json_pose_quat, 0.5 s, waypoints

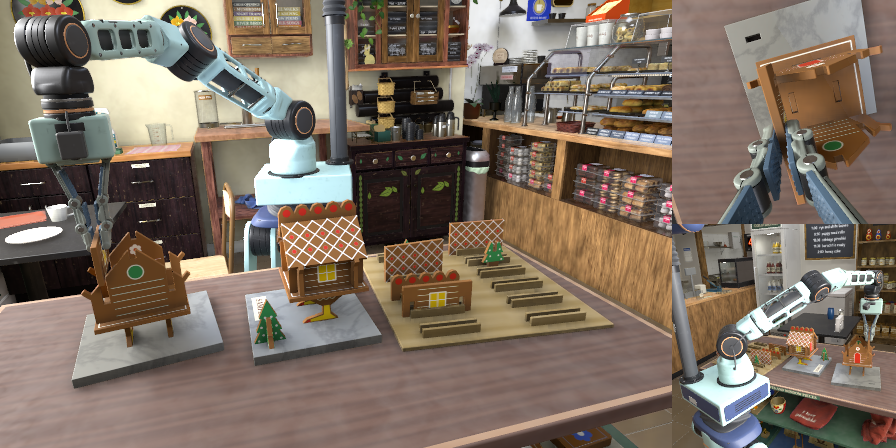R 637 -257 209, 0 0 -100, -38 92 0, 7. Base. Camera 1284 114 427, -95 0 -31, 1 100 -4
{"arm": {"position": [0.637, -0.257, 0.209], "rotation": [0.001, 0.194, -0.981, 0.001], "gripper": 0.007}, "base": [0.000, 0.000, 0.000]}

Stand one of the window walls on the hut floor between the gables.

{"arm": {"position": [0.637, -0.257, 0.193], "rotation": [0.000, 0.188, -0.982, 0.003]}, "base": [0.000, 0.001, 0.000]}
